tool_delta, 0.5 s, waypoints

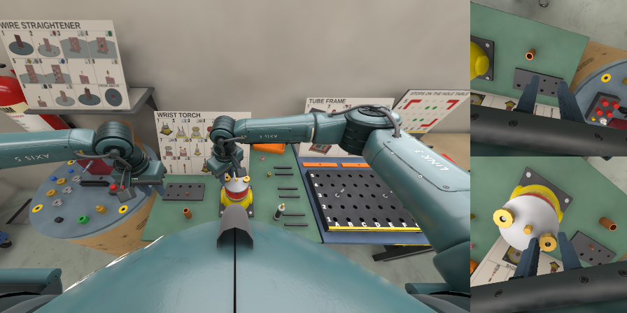R -29 461 307, -1 100 0, -72 0 -70, 30. L -243 426 233, 0 100 0, -100 0 -1, 30. Base. Head 0 49. Camera 644, 0 75 66, 100 0 0

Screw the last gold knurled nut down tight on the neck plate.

R500499500500500499470 L500500501 B500500500 E500500
